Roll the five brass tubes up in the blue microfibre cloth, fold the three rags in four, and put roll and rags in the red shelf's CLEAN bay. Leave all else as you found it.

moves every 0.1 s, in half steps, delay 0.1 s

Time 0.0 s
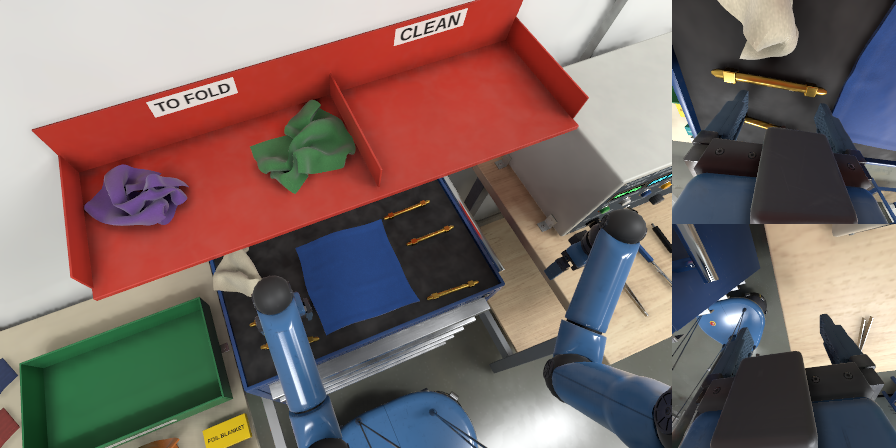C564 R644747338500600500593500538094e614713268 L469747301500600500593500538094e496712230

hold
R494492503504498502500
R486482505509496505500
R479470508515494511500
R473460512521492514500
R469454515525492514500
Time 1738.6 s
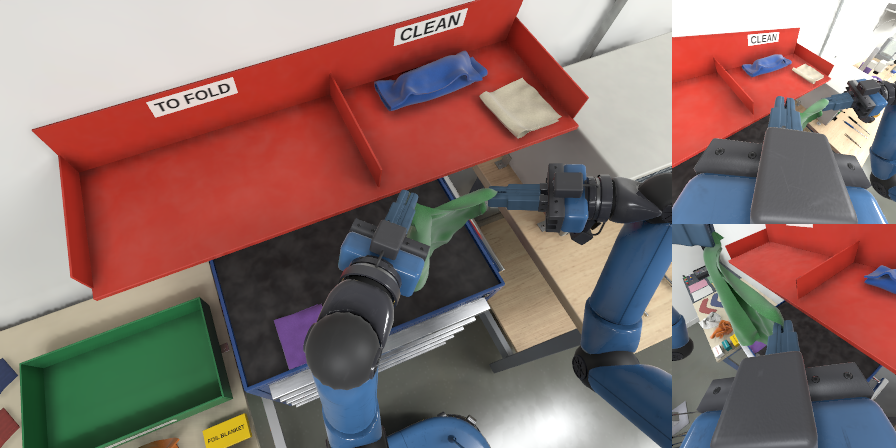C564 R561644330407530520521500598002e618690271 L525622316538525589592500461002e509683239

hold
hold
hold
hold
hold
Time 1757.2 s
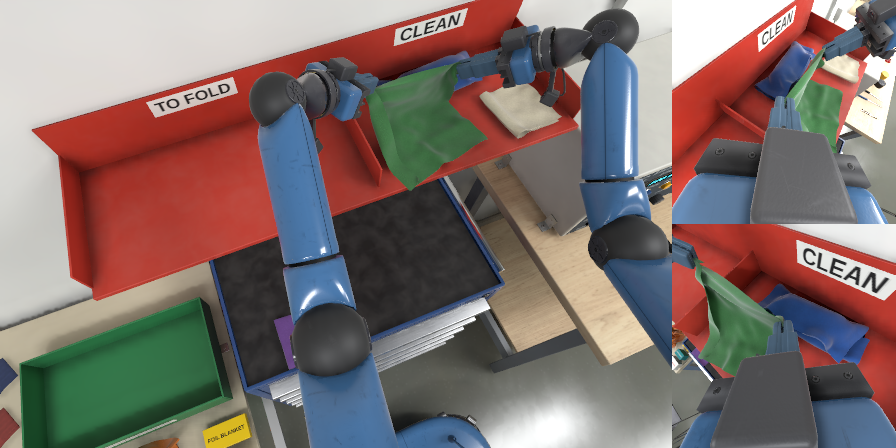C564 R558642398423556531538500593002e611645309 L515633381557550565575500434002e499629269

R508474481502498502500 L508476481504508496500
R511462471502496504500 L512466473504512496500
R513454465503494506500 L517456466505516493500
R515448465503492508500 L517452464507518491500
R517450464503492508500 L517454464507518491500
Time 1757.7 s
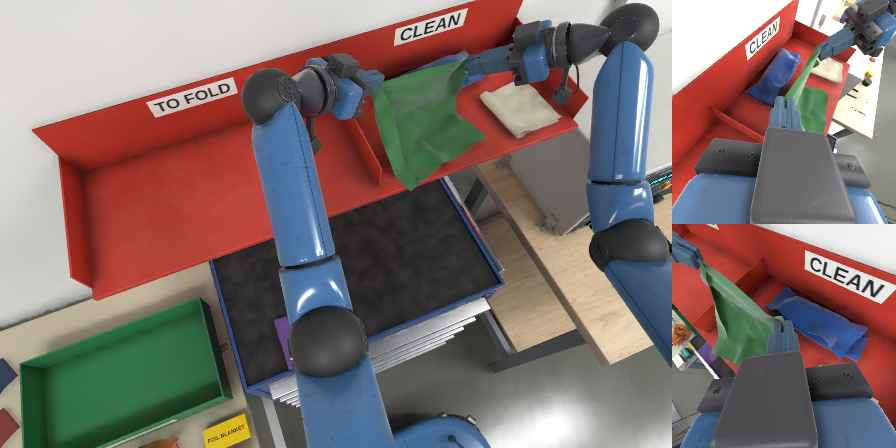C564 R560634393421553530536500593002e612647308 L517626376565546561569500427002e498631269

R515452465503494506500 L517454464505516491500
R513454465501494506500 L515456467505518491500
R515458463503494508500 L517460464505522491500
R517460462503494510500 L519462462505524491500
R517464460501492510500 L519462460505526491500
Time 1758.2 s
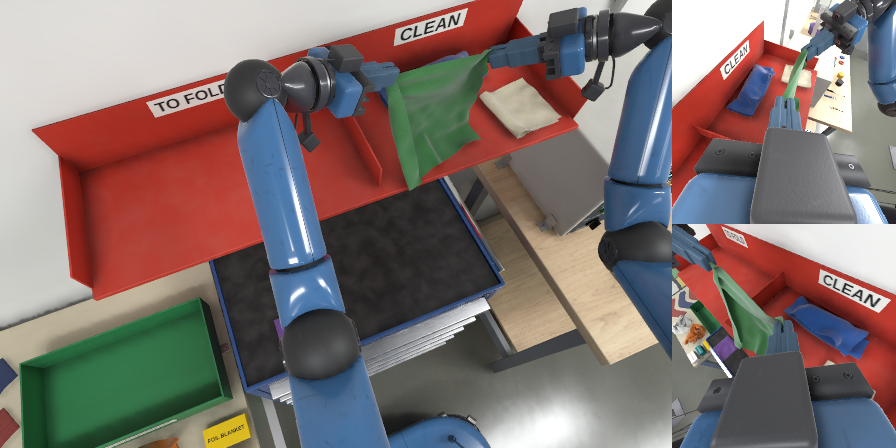C564 R564621383416547527530500595002e616648308 L522614366578537551555499416002e496630268

R518466458503492510500 L519464460503528490500
R518466458503494510500 L519466460503528490500
R518466458503494510500 L519466460503528492500
R518470458503492510500 L518470458503528492500
R520474456501492508500 L518474458503526492500
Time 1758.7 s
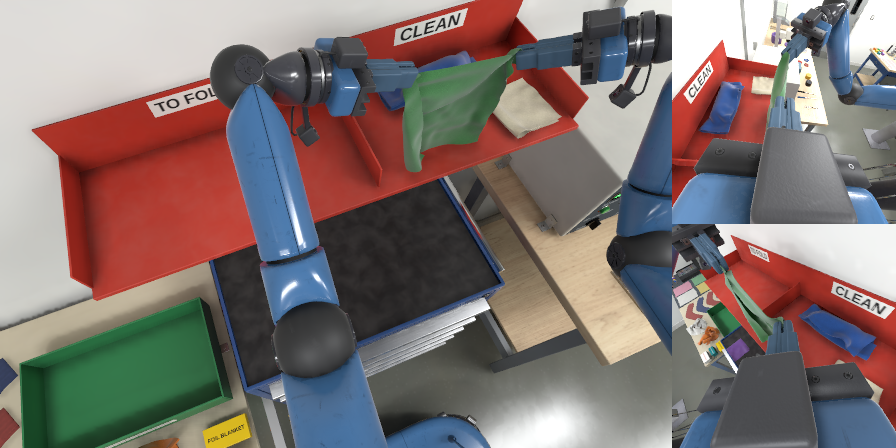C564 R569611371410538523525500597002e621650307 L527604355591528530532499405002e494623269

R522482450501494506500 L520482456501526492500
R523490446500494504500 L522488452501528494500
R523494444500494504500 L522492450501526494500
R523494446500494504500 L520494452499526494500
R518496454 L517494460499522494500
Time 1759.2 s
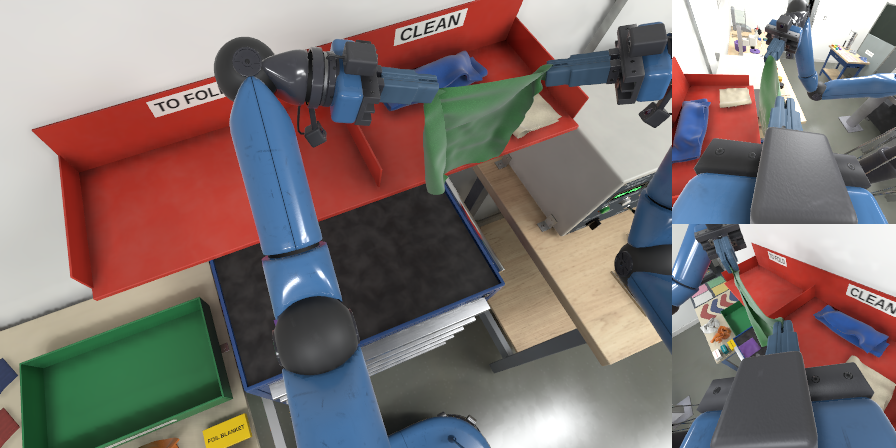C564 R575607358407533518519500598002e626655304 L533599343598521507507500400002e496622270

R513498467500496502500 L513496471500516496500
R507498483 L507498485500508498500
L502500496
hold
hold
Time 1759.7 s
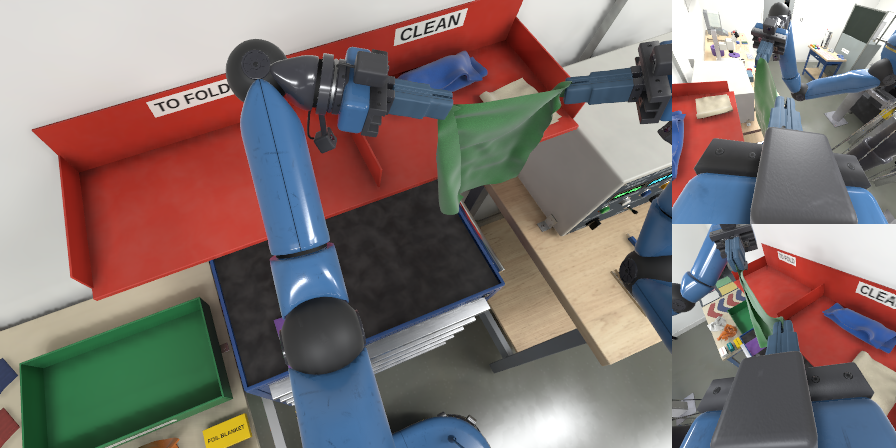C564 R578606350406531516517500599002e629658303 L536599336598518495495500400002e497622270

R500500498
hold
hold
B501500500
B505500500
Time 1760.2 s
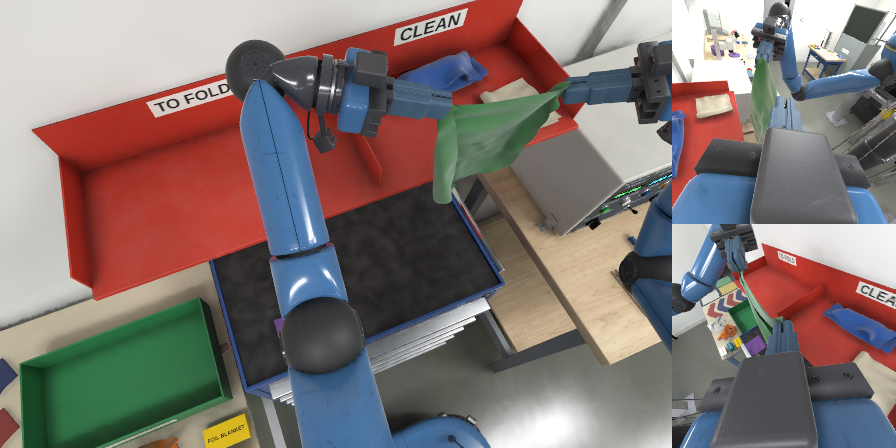C564 R578607350406531516517500599002e629658302 L536599336598518495495500400002e497623270

B511500500
B517500500
L495504509500502500500 B521500500
B523500500
B524500500
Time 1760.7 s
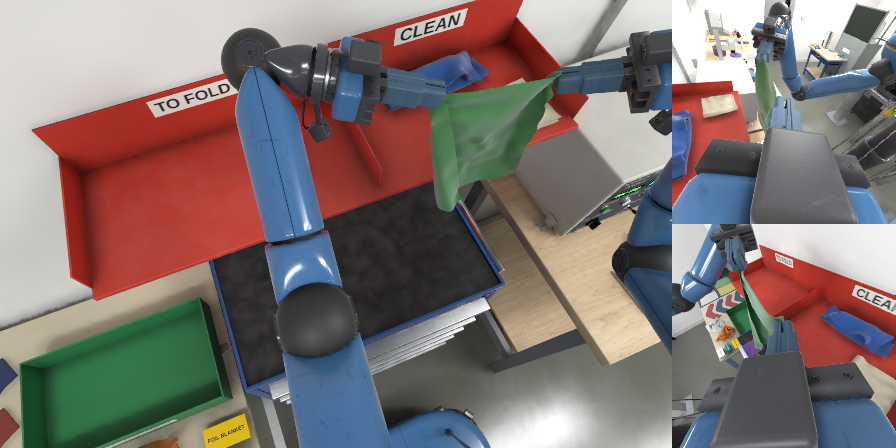C564 R576606356406531516517500599002e626658309 L533598342598518494494500400002e494622276

B522500500
B518500500
B514500500
B508500500
hold
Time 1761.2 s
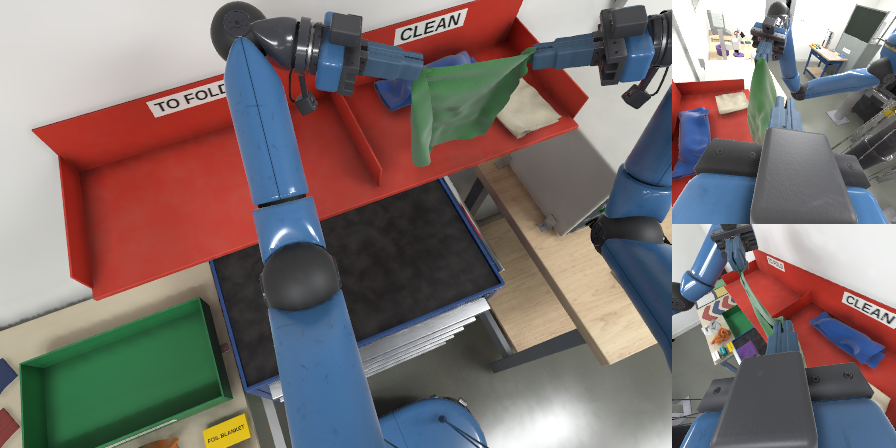C564 R571607368406531516517500599002e622658319 L528599354598518494494500400002e490622287

hold
L503496494
hold
hold
hold
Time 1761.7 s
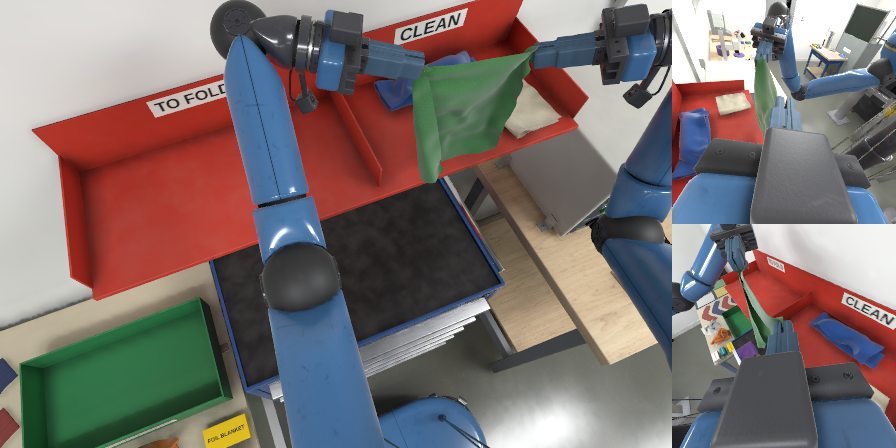C564 R571606367406531516517500599002e622658320 L529598353598518494494500400002e490622287

hold
hold
hold
hold
hold
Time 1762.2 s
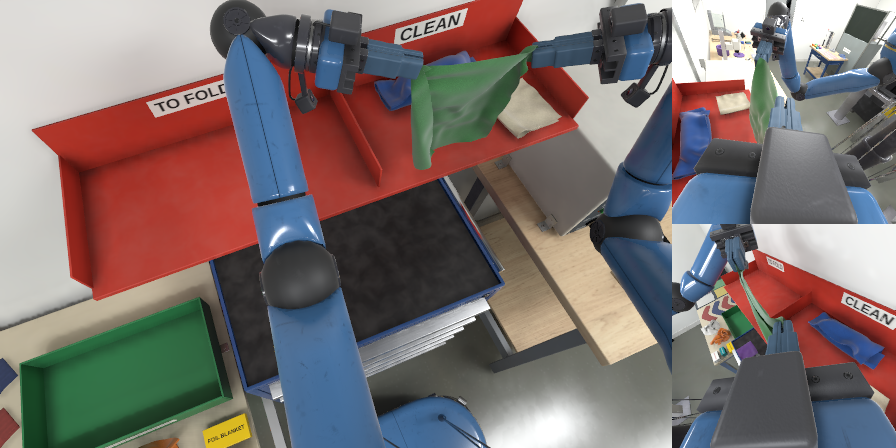C564 R571607368406531516517500599002e622658320 L528599354598518494494500400002e490622287

hold
hold
hold
hold
hold
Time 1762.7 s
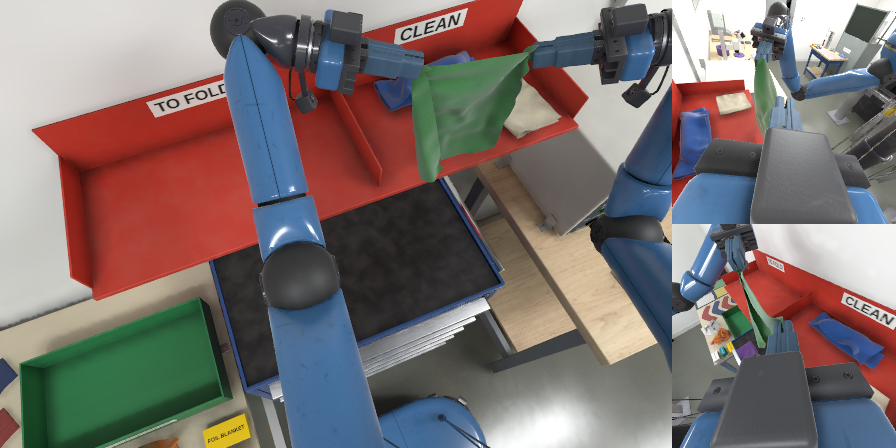C564 R571607367406531516517500599002e622658320 L528599354598518494494500400002e490622287

hold
hold
hold
hold
hold
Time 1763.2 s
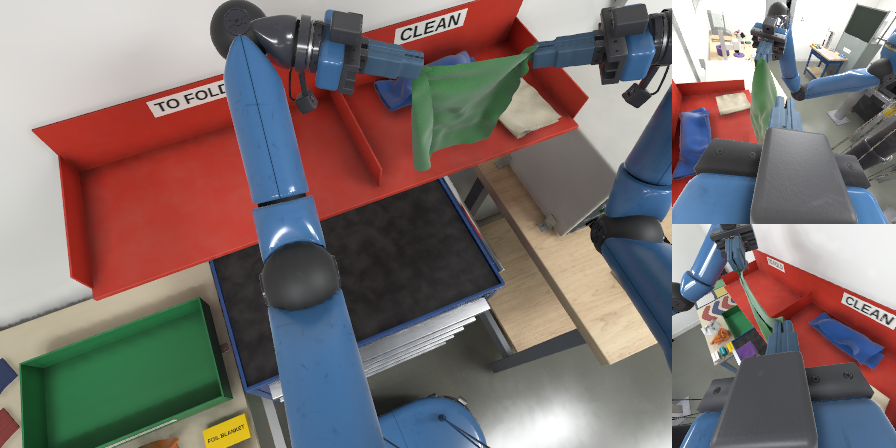C564 R571607367406531516517500599002e622658320 L528599354598518494494500400002e490622287

hold
hold
hold
hold
hold
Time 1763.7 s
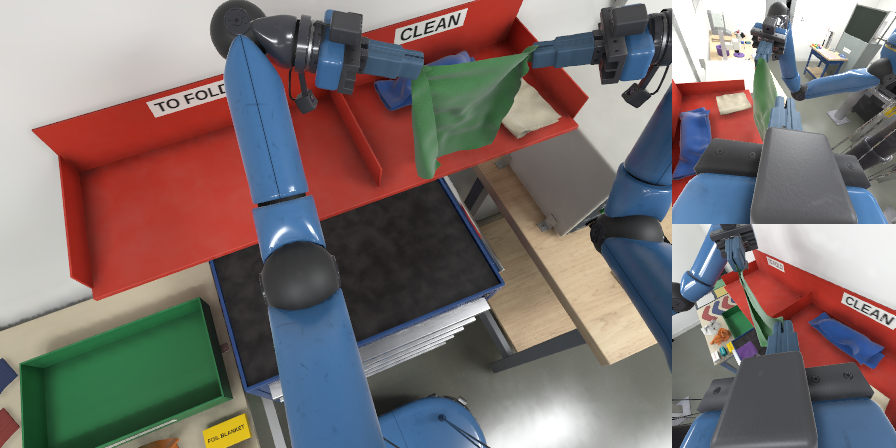C564 R571607367406531516517500599002e622658320 L528599354598518494494500400002e490622287

hold
hold
hold
hold
hold
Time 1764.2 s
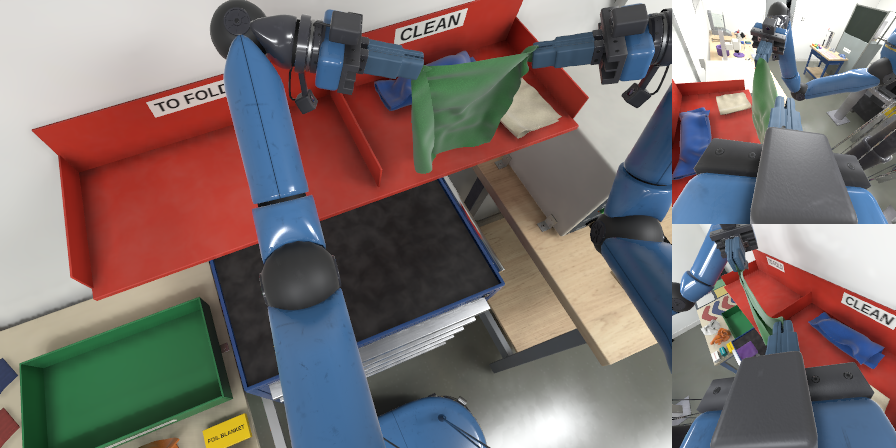C564 R571607367406531516517500599002e622658320 L528599354598518494494500400002e490622287

hold
hold
hold
hold
hold
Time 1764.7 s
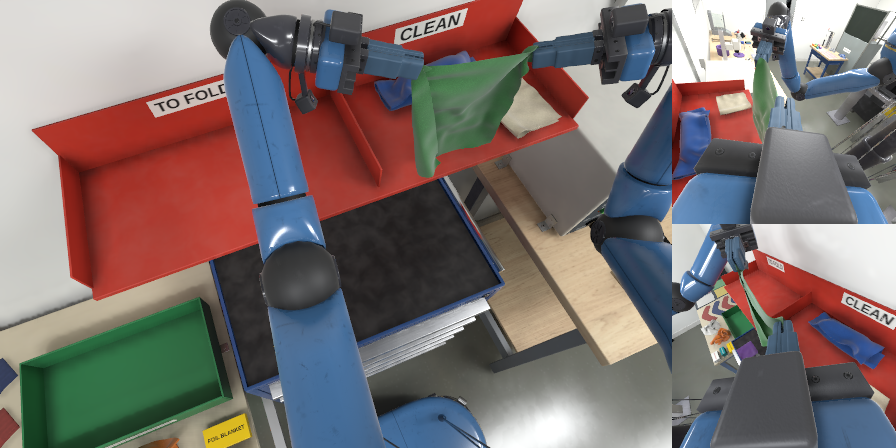C564 R571607367406531516517500599002e622658320 L528599354598518494494500400002e490622287

hold
hold
hold
hold
hold
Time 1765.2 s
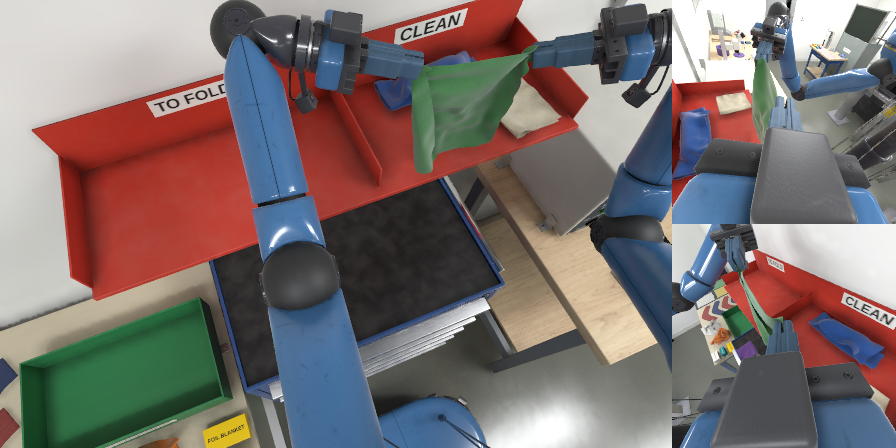C564 R571607367406531516517500599002e622658320 L528599354598518494494500400002e490622287

R501488506 L496508504500504504500
R501478512 L493514509501508508500
R501474516 L491516513501508508500
R501476514 L493516511501508508500
R501484508500500502500 L496510502
